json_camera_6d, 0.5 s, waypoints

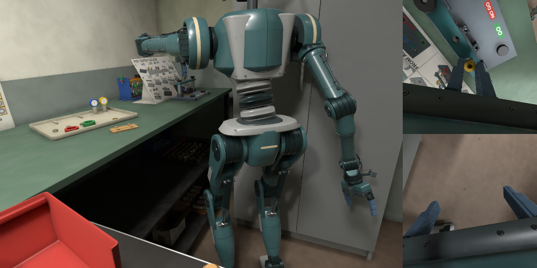R 697 322 1026, 31 95 10, 22 3 -98, 110. L -98 -344 1377, 6 94 34, 36 30 -88, 20. Base. Camera 1181, -5 -94 -34
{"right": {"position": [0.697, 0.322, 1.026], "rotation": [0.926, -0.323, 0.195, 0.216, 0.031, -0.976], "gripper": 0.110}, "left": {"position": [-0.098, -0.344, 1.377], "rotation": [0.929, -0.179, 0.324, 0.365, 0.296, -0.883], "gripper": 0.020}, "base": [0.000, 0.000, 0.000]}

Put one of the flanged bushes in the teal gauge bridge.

{"right": {"position": [0.697, 0.322, 1.026], "rotation": [0.926, -0.323, 0.195, 0.217, 0.031, -0.976], "gripper": 0.110}, "left": {"position": [-0.099, -0.336, 1.379], "rotation": [0.929, -0.178, 0.324, 0.365, 0.296, -0.883], "gripper": 0.010}, "base": [0.000, 0.000, 0.000]}
